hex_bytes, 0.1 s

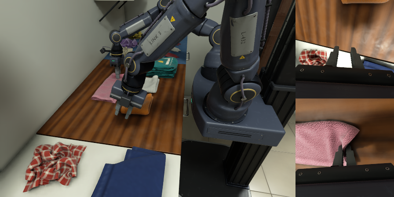R -189 532 924, -4 98 -19, 20 19 96, 6. L -105 438 489, -33 94 7, 92 34 -19, 28. Base. Camera 1349, -2 61 80, 100 3 0

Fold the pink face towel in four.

7FF7AB76C7AB8067FFF63800800800800800800BDF800800800
